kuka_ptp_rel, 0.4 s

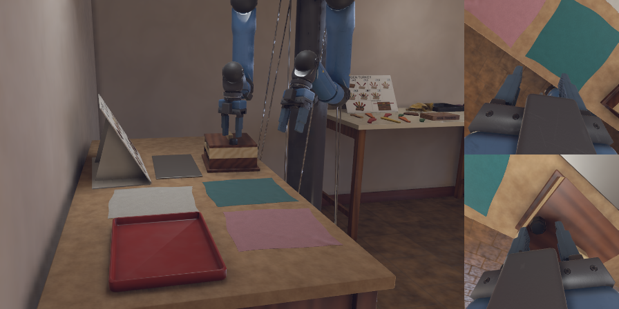R joints -31 -3 115 0 -111 25, 366 -44 143, 2 0 -100, 10 -99 0, 47. L joints 6 -11 131 0 -94 -20, 439 251 209, 44 4 -90, -22 -96 -15, 64. Torso joints 802. Base. Camera 1623 965 460, -76 -61 -24, -63 78 1

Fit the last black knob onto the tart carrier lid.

R: PTP_REL {A1 9.05, A2 -4.23, A3 5.30, A4 0.19, A5 -0.96, A6 -4.97}
L: PTP_REL {A1 0.07, A2 0.01, A3 -0.03, A4 0.04, A5 0.01, A6 -0.05}
